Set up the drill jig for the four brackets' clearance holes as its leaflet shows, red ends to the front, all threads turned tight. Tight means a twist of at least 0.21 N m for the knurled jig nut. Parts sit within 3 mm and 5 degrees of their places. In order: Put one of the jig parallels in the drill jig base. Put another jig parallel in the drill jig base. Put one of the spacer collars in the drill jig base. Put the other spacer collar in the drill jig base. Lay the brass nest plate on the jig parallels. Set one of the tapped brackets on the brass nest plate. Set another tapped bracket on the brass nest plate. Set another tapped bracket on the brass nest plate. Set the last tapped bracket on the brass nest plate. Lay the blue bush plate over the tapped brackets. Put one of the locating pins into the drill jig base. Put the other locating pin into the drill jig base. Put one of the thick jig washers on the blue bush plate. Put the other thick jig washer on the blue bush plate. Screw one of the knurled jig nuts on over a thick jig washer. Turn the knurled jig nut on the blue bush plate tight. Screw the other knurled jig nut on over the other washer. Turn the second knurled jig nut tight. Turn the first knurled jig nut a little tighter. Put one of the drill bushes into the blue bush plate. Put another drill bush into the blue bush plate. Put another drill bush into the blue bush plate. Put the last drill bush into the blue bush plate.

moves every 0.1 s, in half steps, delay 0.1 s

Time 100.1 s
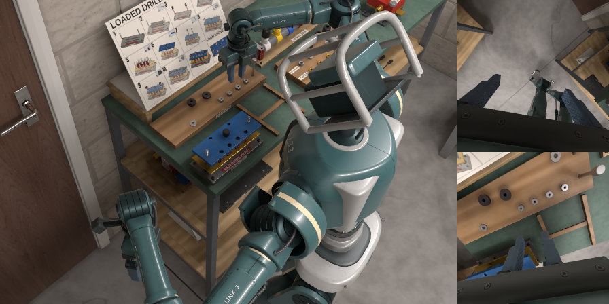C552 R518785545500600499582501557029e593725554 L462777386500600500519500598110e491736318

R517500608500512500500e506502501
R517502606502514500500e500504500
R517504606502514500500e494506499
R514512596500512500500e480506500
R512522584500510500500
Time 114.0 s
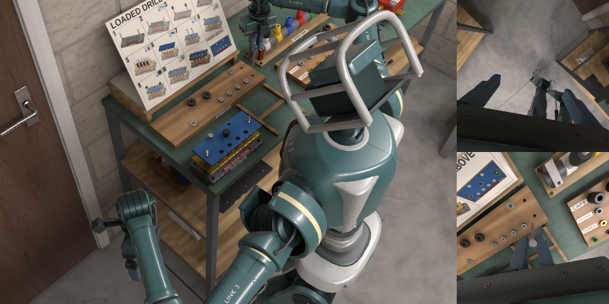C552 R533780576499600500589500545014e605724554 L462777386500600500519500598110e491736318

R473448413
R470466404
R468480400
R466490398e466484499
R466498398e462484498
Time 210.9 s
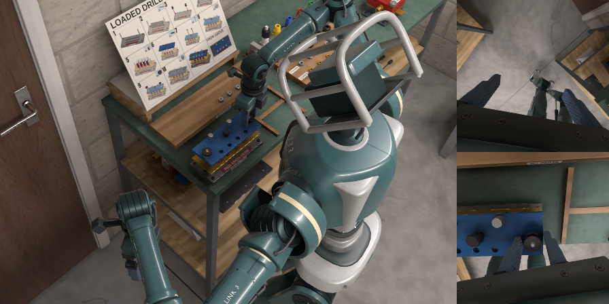C552 R528798510499600498545502589037e586717552 L462777385500600500519500598110e491736318

R500500500500398500500
R500500500500438500500
R500500500500478500500
hold
hold
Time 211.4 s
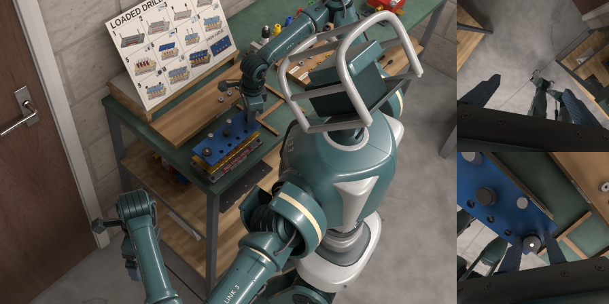C552 R528797510500600498477502597037e586717552 L462777385500600500519500598110e491736318

R500500500500500500462
hold
hold
hold
hold
hold
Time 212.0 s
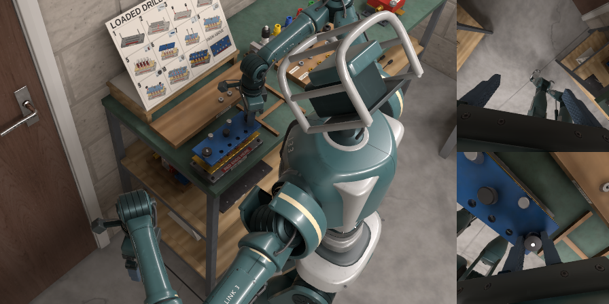C552 R528797510500600498477502597028e586718552 L462777385500600500519500598110e491736318

R500500504500524500500
R500500504500566500500
R500500504500596500500e500494498
R500500502500606498500
R500500502500608498500
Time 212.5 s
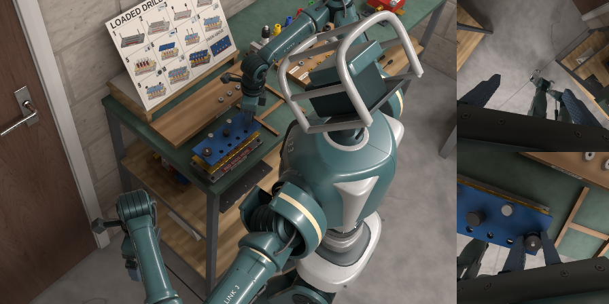C552 R528797510500600498528502596028e586717552 L462777385500600500519500598110e491736318

R500500502500608498500e496498498
R500500502500606498500
R500502502500606498500
R498502502500606498500e494496497
R498502502500604498500
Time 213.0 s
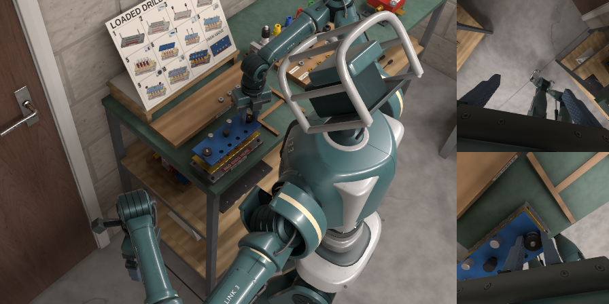C552 R528798510499600498596501527028e586717552 L462777385500600500519500598110e491736318

R498500502500606498500
R498500502500606498500e496494498
R498500502500606498500
R498500502500606498500
R496500502500606498500
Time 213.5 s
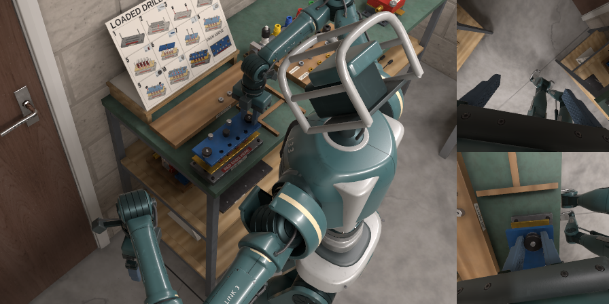C552 R528798510500600498575499434028e586716551 L462777385500600500519500598110e491736318

R496500502500606498500e492494497
R496500502500606500500
R496500502500606500500
R496500504500606500500e496494498
R496500504500606500500
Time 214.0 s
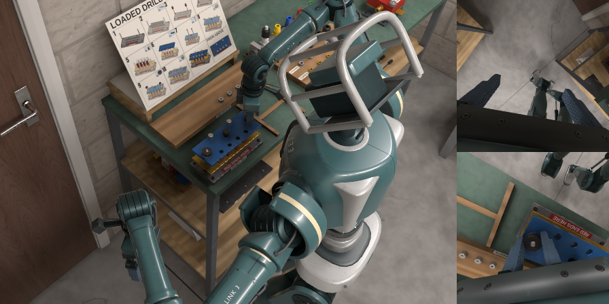C552 R528798510500600498485498401028e586716551 L462777385500600500519500598110e491736318

R496500504500606500500
R496500504500606500500e498496498
R496500504500606498500
R496500504500606498500
R495500506500608498500e500494500
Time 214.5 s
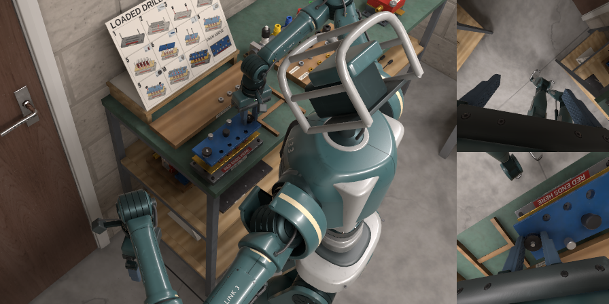C552 R528798509500600498409499458028e585714551 L462777385500600500519500598110e491736318

R497500506502608498500
R497500506502608498500
R497500506502608498500e496494498
R498500504500582498500
R500500500500486500500
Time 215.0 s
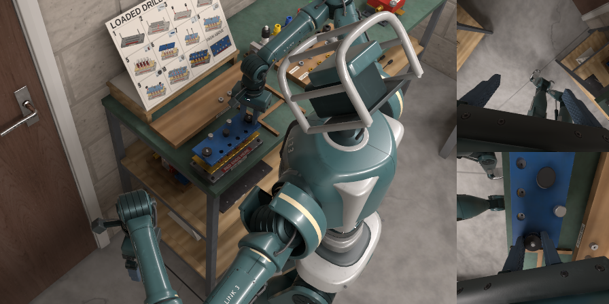C552 R528798510500600498415501552028e585714551 L462777385500600500519500598110e491736318

hold
hold
hold
hold
R500500500500522500500
R500500500500542500500
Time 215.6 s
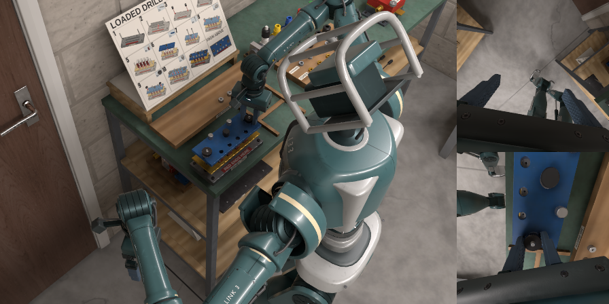C552 R528798510500600498409501541028e585714551 L462777386500600500519500598110e491736318

R500500500500532500500
R500500500500514500500
hold
hold
R500500500500504500510
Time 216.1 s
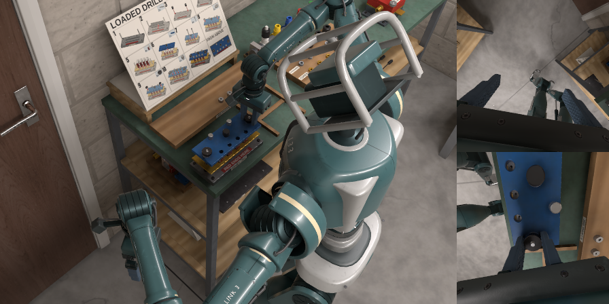C552 R528798510500600498418501557028e585714551 L462777386500600500519500598110e491736318

hold
hold
hold
R498490500
R498470498
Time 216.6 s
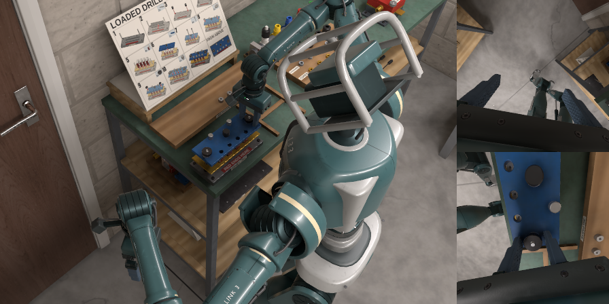C552 R528798510500600498419501558038e585714551 L462777386500600500519500598110e491736318

R493456491500494500500
R482454482500482500500e483472488
R471460473500474500504
R465470464500470500500
R462480462500466500500
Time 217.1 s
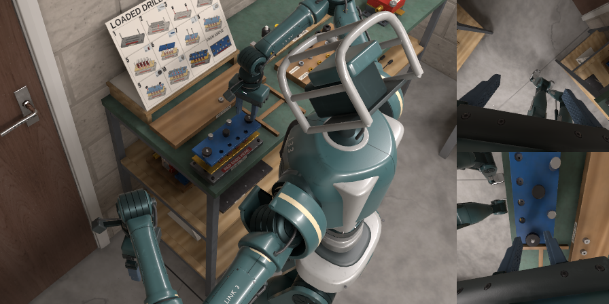C552 R524788506500600498413501549038e582709549 L462777385500600500519500598110e491736318

R462490460500464500500
R460496460500464500500
R460498460500466502500
R460498460500466502500
R462500460500466500500
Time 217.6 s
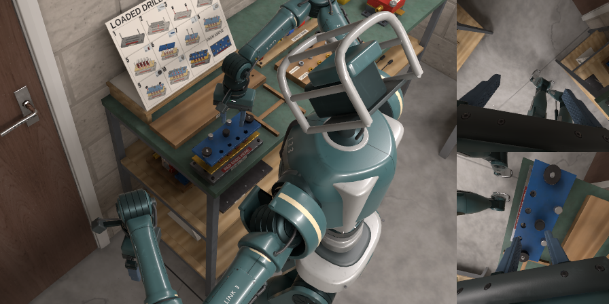C552 R514785495500600498402500518042e568707543 L462777386500600500519500598110e491736318

R462502460500466500500
R460502460500466502500
R460504460500466502500
R462508462500464500500
R465514464500466500500
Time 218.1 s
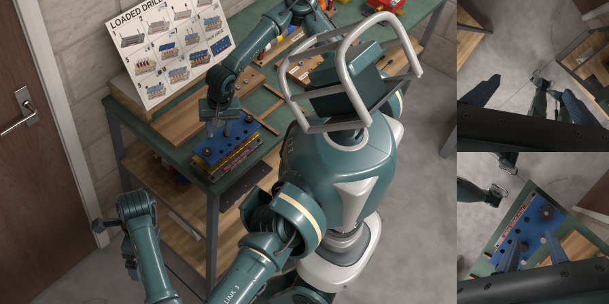C552 R503785484500600498401500485042e554709536 L462777386500600500519500598110e491736318

R471520469500470502500e464510474
R478522478500476502500
R489520489500484500500
R496514498500492500500
hold
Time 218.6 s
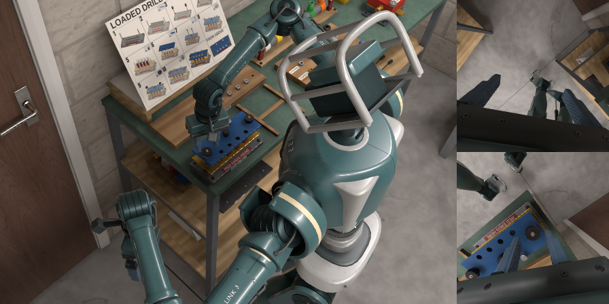C552 R496790476500600498408499460042e546712529 L462777385500600500519500598110e491736318

hold
hold
R500506502500500500496
R500516502
R502522502
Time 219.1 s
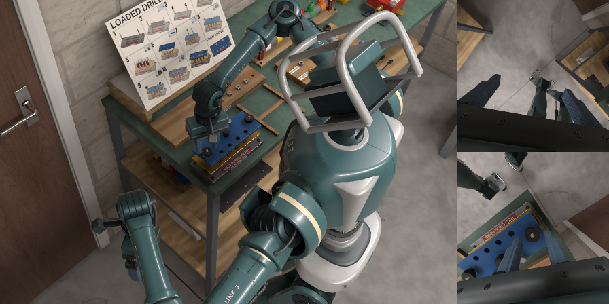C552 R496792477500600498409499459038e545713530 L462777385500600500519500598110e491736318

R500524500
R500520500
R500512500
hold
hold
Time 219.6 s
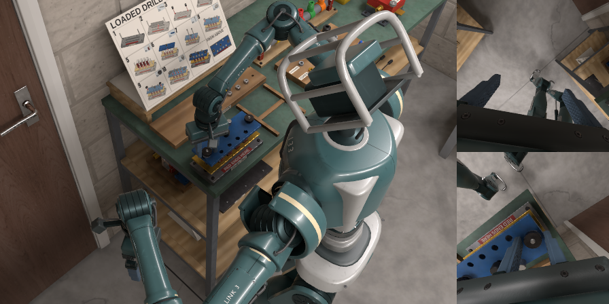C552 R496797477500600498409499459038e545716530 L462777386500600500519500598110e491736318

hold
R500500500500458500500
R500500500500416500500
R500500502500402502500
R500500500500402502500
R500500500500400500500
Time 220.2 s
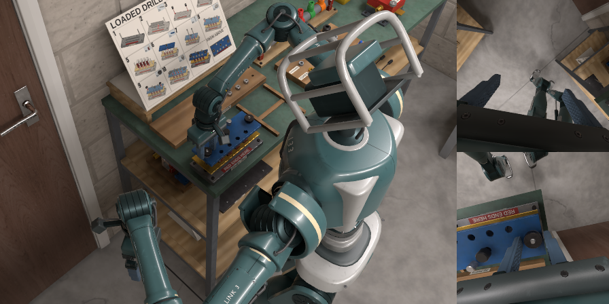C552 R496797477500600498439498421038e545718530 L462777385500600500519500598110e491736318

R500500500500400500500
R500500500500400500500e500504500
R500500500500402500500
R500500500500400502500
R500500500500400502500
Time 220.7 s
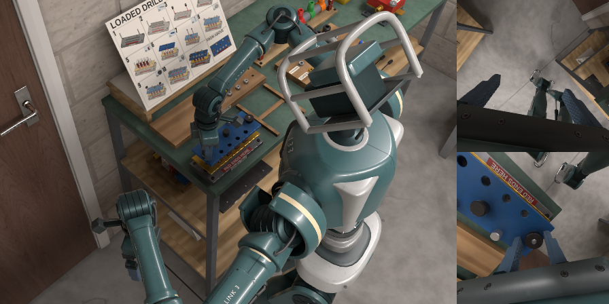C552 R496797477500600498528498404038e545720531 L462777386500600500519500598110e491736318

R500500500500402500500
R500500500500402500500e500500500
R500500500500400500500
R500500500500408500500
R500502500500442500500
